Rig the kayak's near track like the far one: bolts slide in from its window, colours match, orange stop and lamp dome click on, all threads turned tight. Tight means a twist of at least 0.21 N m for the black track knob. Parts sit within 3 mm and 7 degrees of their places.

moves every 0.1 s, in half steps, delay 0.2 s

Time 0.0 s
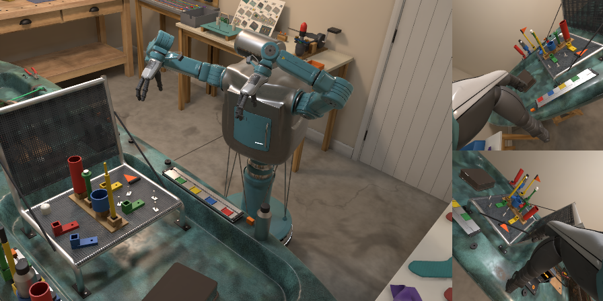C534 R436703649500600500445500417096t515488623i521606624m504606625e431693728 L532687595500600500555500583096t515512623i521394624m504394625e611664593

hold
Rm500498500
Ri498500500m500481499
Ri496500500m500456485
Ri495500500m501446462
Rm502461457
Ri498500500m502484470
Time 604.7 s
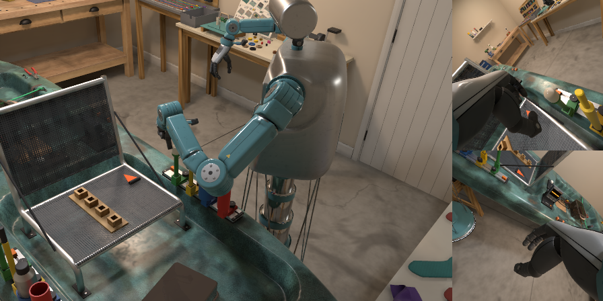C534 R512706719528595514415531457043t515518625i524576626m506576625e588645722 L458717575500600505541505409023t516482607i517432608m506456575e505689492

L446550515504488502500t500502500i500501500
L449550513504488502500t501498500
L451552513506486503500t501498500
L451554513506486505500t500497500m500500501
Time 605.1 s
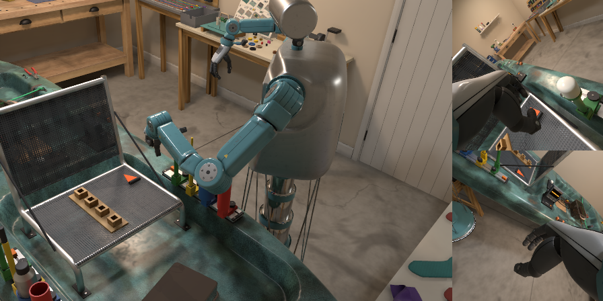C534 R512706719528595514415531457043t515518625i524576626m506576625e588645722 L445729579498600508549508413018t517478606i517433608m506456574e504694500

L454558514506486505500t500497499i501504498m500500499
L457560512506484505500t500498500i500499500m500500501
L461560510506482505500
L465562509505480507500m500500501
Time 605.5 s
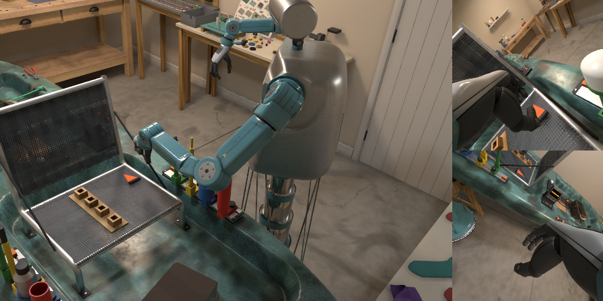C534 R512706719528595514415531457043t515518625i524576626m506576625e588645722 L436740581495599512557512418014t517474606i518435607m506457574e503696506

L469562507505480507500
L479556506505482507500
L488548503504486504500
L496536502504490504500
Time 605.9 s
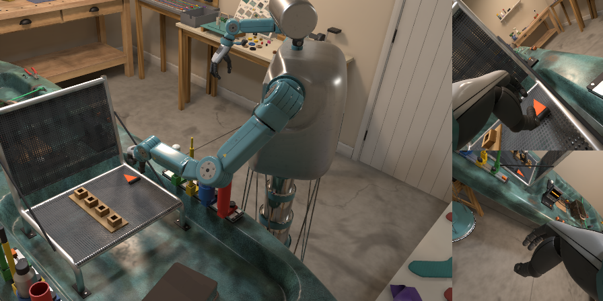C534 R512706719528595514415531457043t515518625i524576626m506576625e588645722 L429753583490598514567518428014t517474606i517432608m506457575e505700514

L498524500502492502500
L500514498
hold
hold
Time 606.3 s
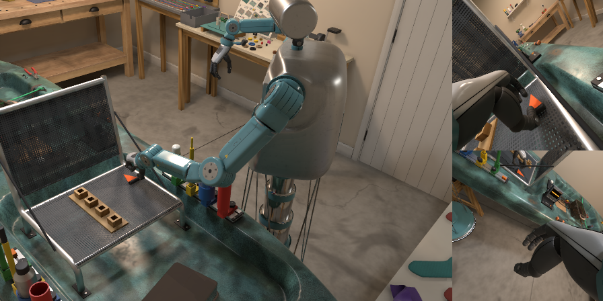C534 R512706719528595514415531457043t515518625i524576626m506576625e588645722 L428760583487598515571520433014t517474606i517432608m506457575e507703517

hold
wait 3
L500510500500500502500
L500522500
L500528500
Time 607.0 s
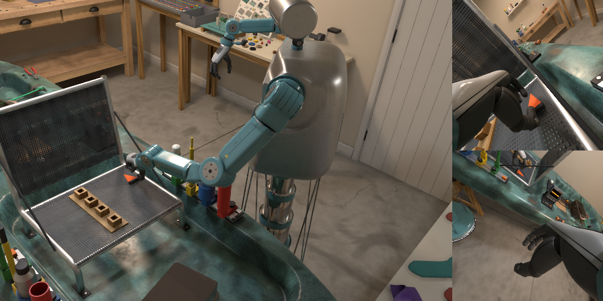C534 R512706719528595514415531457043t515518625i524576626m506576625e588645722 L428760583486598515572520433014t517474606i517432608m506457575e507703518

L500528500
L500528498
L500522498
L500512500
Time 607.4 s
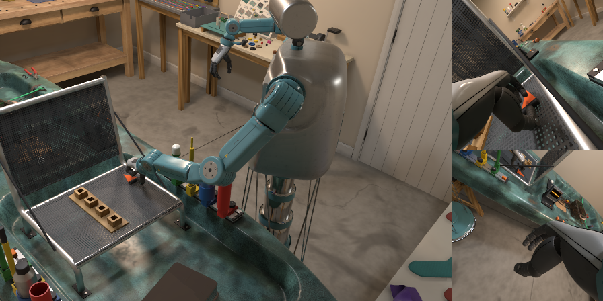C534 R512706719528595514415531457043t515518625i524576626m506576625e588645722 L428767583486598515571521433014t517474606i517432608m506457575e507704520

L502506500
hold
Lt500497500i500503500
Lt500495500i500505500
hold
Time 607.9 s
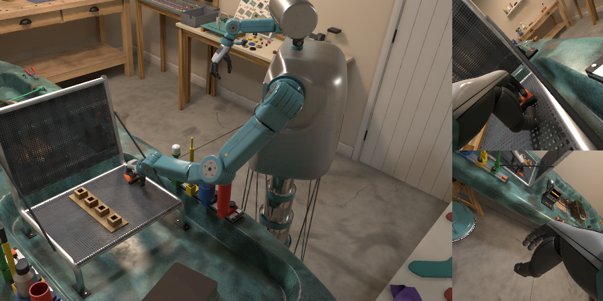C534 R512706719528595514415531457043t515518625i524576626m506576625e588645722 L428768583486598515571521433015t517474606i517432608m506457575e507704521

Lt501496500i501505500
Lt501497500i501505500
Lt501497500i501505500
Lt500496500i500505500
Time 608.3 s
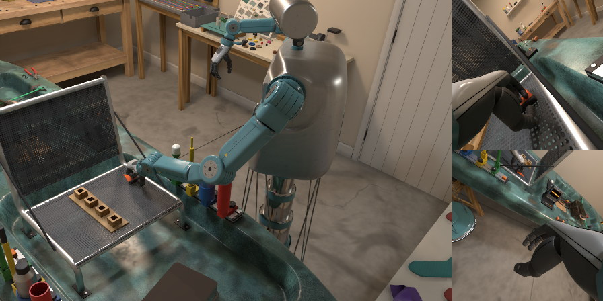C534 R512706719528595514415531457043t515518625i524576626m506576625e588645722 L428768583486598515571520433009t517471607i518438608m506457575e507704521

Lt500496500i500505500
Lt500496499i500505500
Lt500501499i500503500
L502506498500498500500t500498498i500502499m500500499
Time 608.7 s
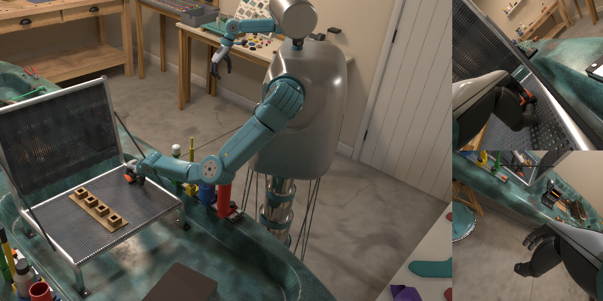C534 R512706719528595514415531457043t515518625i524576626m506576625e588645722 L428768583486598515571521433004t517468607i518443608m506457575e507704521

Lt501496498i501503498m500500497
L502504498
L502494500m500500497
L500482500m500500497
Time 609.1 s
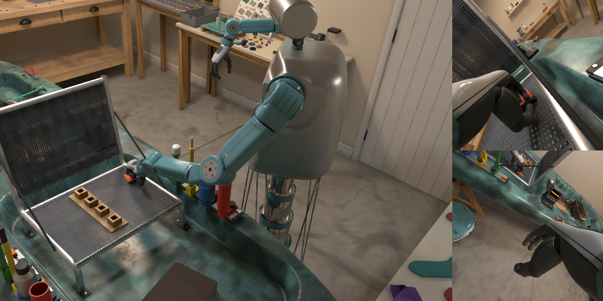C534 R512706719528595514415531457043t515518625i524576626m506576625e588645722 L428768583485598516572522434003t518468607i519443608m506457572e507704521

L498472502m500500497
L500472500
L500482500i500504497m500500497
hold
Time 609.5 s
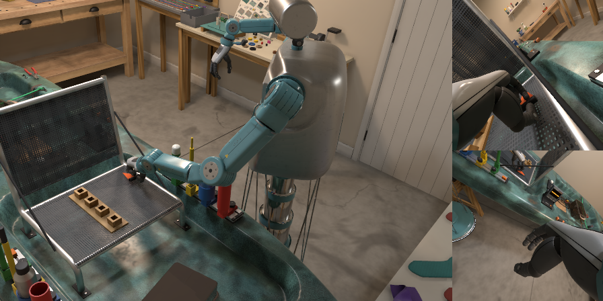C534 R512706719528595514415531457043t515518625i524576626m506576625e588645722 L428764584485598515572521434003t518467607i519442608m506456569e508704519

L498498500
Lt499498498m500499498
L500498500502502500500
L502486498506502499500
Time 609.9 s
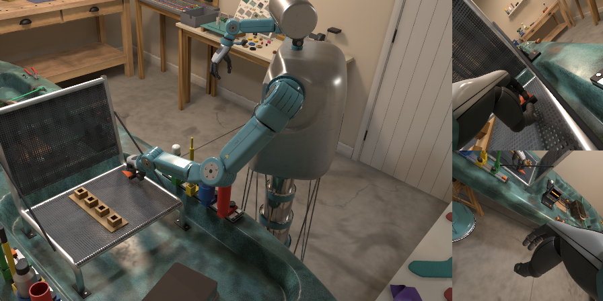C534 R512706719528595514415531457043t515518625i524576626m506576625e588645722 L427762583485598515572521434003t518467607i518442608m506456566e508704518

L502470496511502495500
L507450495519504492500
L513432491527506491500
L523424488531506489500
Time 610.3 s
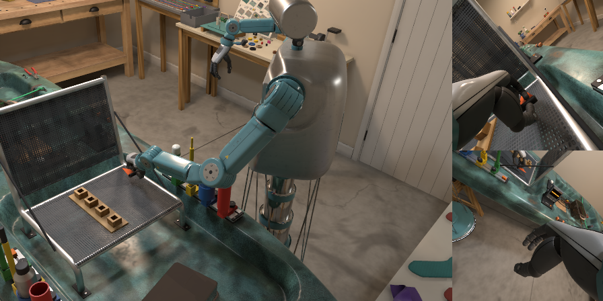C534 R512706719528595514415531457043t515518625i524576626m506576625e588645722 L428756583489597524571524434003t518467607i518442608m506455565e507703514

L531422487533506487500
L540422486536506485500
L544424484536506485500
L548428482534508485500
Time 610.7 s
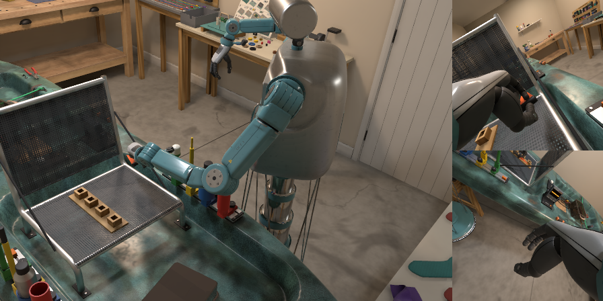C534 R512706719528595514415531457043t515518625i524576626m506576625e588645722 L434741581497590543571532438003t518467607i518442608m506455565e510701506

L550430481534508485500
L552432481536506485500
L554434483536506483500
L556436483534508483500
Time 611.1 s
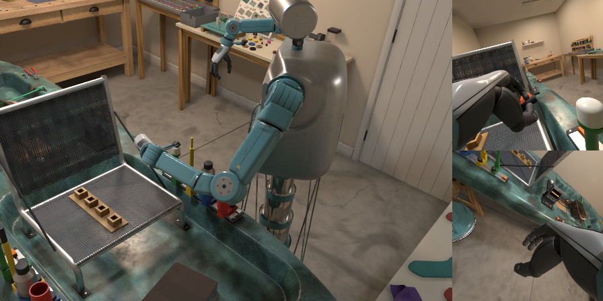C534 R512706719528595514415531457043t515518625i524576626m506576625e588645722 L445725578509576564572540443003t518467607i518442608m506455565e516701496

L556440481532508483500
L556444481534508483500
L558446483534508481500
L556450483534506481500
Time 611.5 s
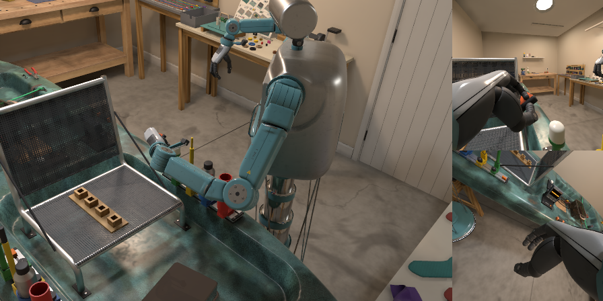C534 R512706719528595514415531457043t515518625i524576626m506576625e588645722 L457710575520556580575544450003t518467607i518442608m506455565e525702489

L556454483532506481500
L554460485532508483500e547510496
L551464487532508481500
L548470486532508481500
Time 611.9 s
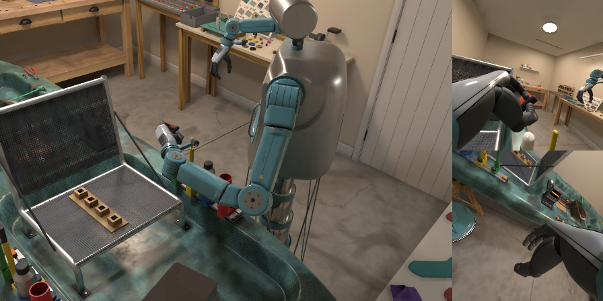C534 R512706719528595514415531457043t515518625i524576626m506576625e588645722 L471697571531529591579545458003t518467607i518442608m506455565e538704486

L545476488532508481500
L541484490532506481500
L535494491532506479500
L529506495530506481500
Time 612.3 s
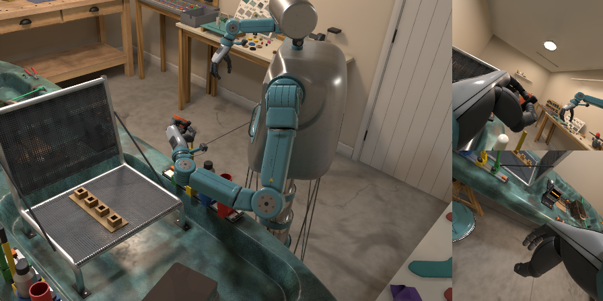C534 R512706719528595514415531457043t515518625i524576626m506576625e588645722 L481691569538502593583543465003t518467607i518442608m506455565e548708489

L520516496526506482500
L510518499519506486500
L504516500515504491500
L502510500
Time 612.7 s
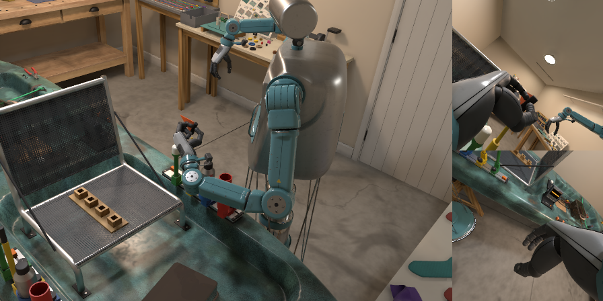C534 R512706719528595514415531457043t515518625i524576626m506576625e588645722 L486692567540479589587538469003t518467607i518442608m506455565e555712496

hold
hold
hold
hold
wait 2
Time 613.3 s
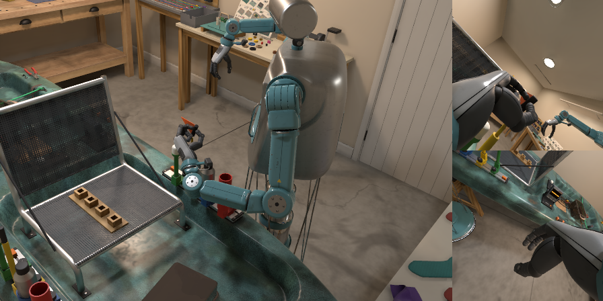C534 R512706719528595514415531457043t515518625i524576626m506576625e588645722 L486693567541476588588538470003t518467607i518442608m506455565e555712497

L498504500502504496500
L498508498505508494500
L500508498504506496500
L500508500
L500508502
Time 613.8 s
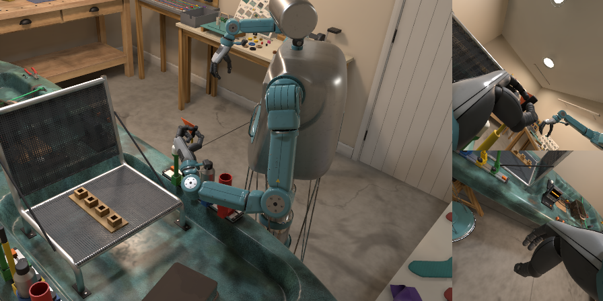C534 R512706719528595514415531457043t515518625i524576626m506576625e588645722 L486694567543473586588536468003t518467607i518442608m506455565e554712498

L500506500
L498504502
L496504504
L496502504
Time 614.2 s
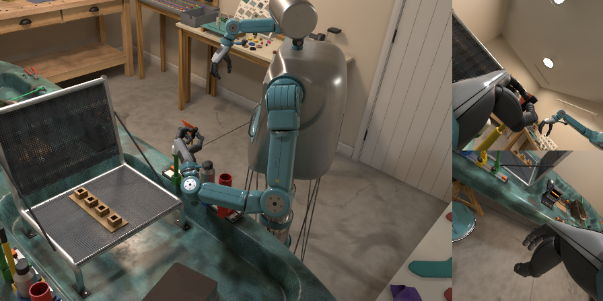C534 R512706719528595514415531457043t515518625i524576626m506576625e588645722 L486696567543473586587536468003t518467607i518442608m506455565e554713499

L496502504
L498500504494500495500
L498500504489500489500
L498500502487500487500e499484466
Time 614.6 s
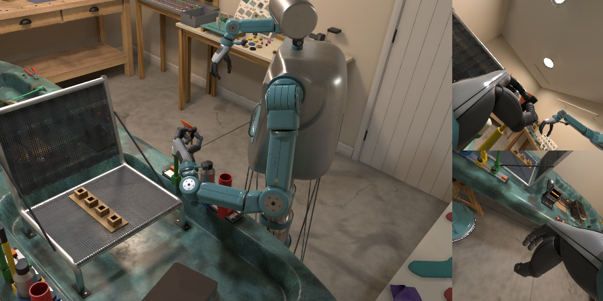C534 R512706719528595514415531457043t515518625i524576626m506576625e588645722 L485696568543473586588535467003t518467607i518442608m506455565e553713499

L498502502485502487500
L498502502485500487500
L498502504485500487500
L498504504485500485500
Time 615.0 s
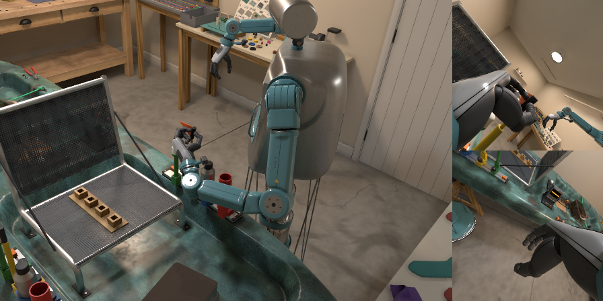C534 R512706719528595514415531457043t515518625i524576626m506576625e588645722 L485697569541478589591522464003t518467607i518442608m506455565e553709491

L498504502485500485500
L496504502483500484500
L496506502485500487500
L498512502491500491500
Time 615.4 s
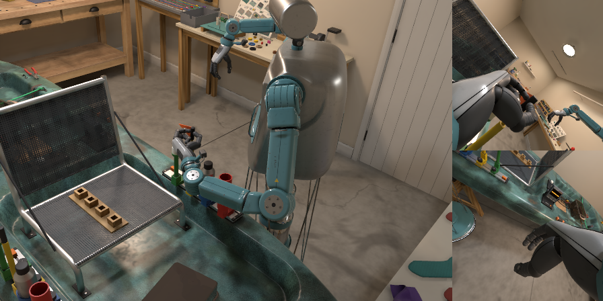C534 R512706719528595514415531457043t515518625i524576626m506576625e588645722 L484698570539484591592507462003t518467607i518442608m506455565e551705485

L500518502
L500520500
L500522500
L500522500
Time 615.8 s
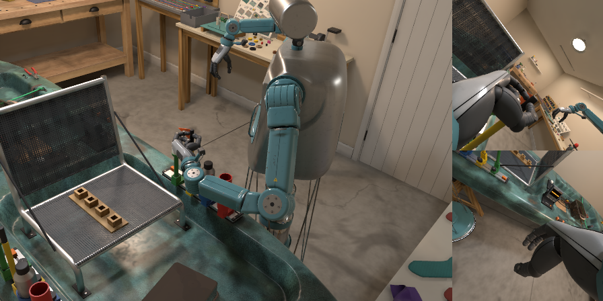C534 R512706719528595514415531457043t515518625i524576626m506576625e588645722 L484701570538486591592502462003t518467607i518442608m506455565e551704484

L502522500
L500520500
L500516500
L500510500
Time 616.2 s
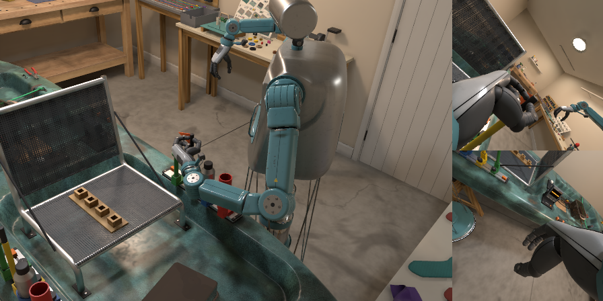C534 R512706719528595514415531457043t515518625i524576626m506576625e588645722 L484706570538486591592502462003t518467607i518442608m506455565e552705485

hold
hold
hold
Lt499499500i500503499
Lt501500500i500501500
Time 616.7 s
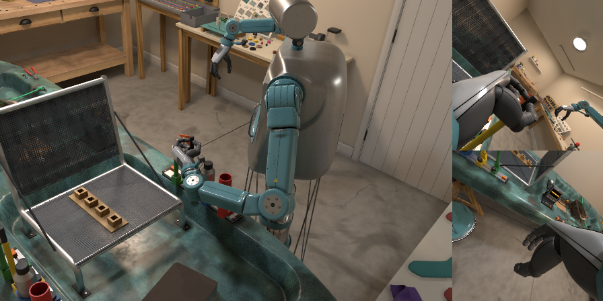C534 R512706719528595514415531457043t515518625i524576626m506576625e588645722 L484707570538486591592502462003t518467607i518442608m506455565e552706486

Lt500501500i500499500
Lt500502500i500498500
Lt500503500i500496500
Lt499505500i499493500m500501504
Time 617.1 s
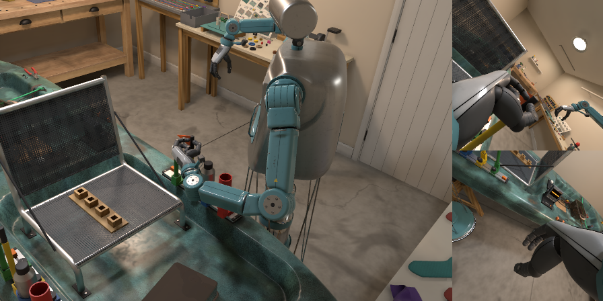C534 R512706719528595514415531457043t515518625i524576626m506576625e588645722 L484707570538486591592502462004t518468607i518442608m506455565e552706486

Lt499503500m500500506
Lm500500506
Lm500500505
hold
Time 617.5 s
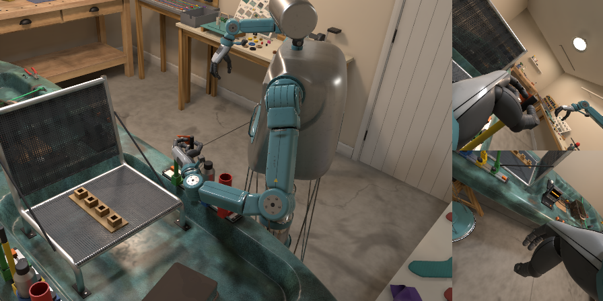C534 R512706719528595514415531457043t515518625i524576626m506576625e588645722 L484707570538486591592502462012t517472607i517435608m506456570e552706486

Lm500500502
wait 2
Lt501494500i501506500
hold
Li501506499
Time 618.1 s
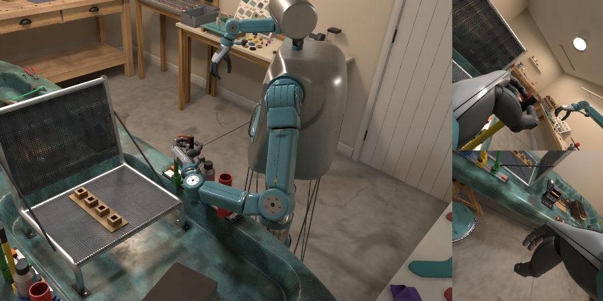C534 R512706719528595514415531457043t515518625i524576626m506576625e588645722 L484707570538486591592502462010t517471607i518436608m506456574e552706486

Li501506499
Li500505500
Lt500502499i500501500
Lt500499497i500501498m500500499
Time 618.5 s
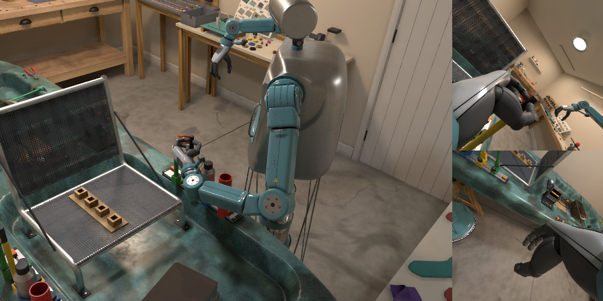C534 R512706719528595514415531457043t515518625i524576626m506576625e588645722 L484707570538486591592502462003t518468608i518442608m506456574e552706486

Li501502498m500500497
L500500500500502500500t500496499i501504499
L500500500500508500500t500497499m500500497
L498500500500514500500i500504498m500500497
